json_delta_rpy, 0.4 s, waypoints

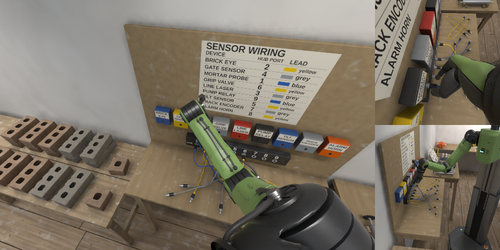R 527 -399 1081, 63 -15 -76, -73 -45 -51, 15, tips 15 26 124, 15 68 125, 6 43 73, -10 40 66. Base. Head -34 46. Camera 117 -46 1674, 58 -39 -72, -56 -83 0

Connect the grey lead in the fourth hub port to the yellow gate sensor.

{"arm": {"position": {"x": -32.0, "y": 12.9, "z": 10.5}, "rotation": {"roll": -4.5, "pitch": 0.6, "yaw": 12.6}, "grip": 0.15, "thumb": {"thumb_x": 0.2, "thumb_y": 0.1, "thumb_z": 0.0}, "index": {"index_x": -0.5, "index_y": 0.1, "index_z": 0.2}, "middle": {"middle_x": 0.1, "middle_y": 0.6, "middle_z": 1.3}, "ring": {"ring_x": 0.0, "ring_y": -0.2, "ring_z": -0.7}}}
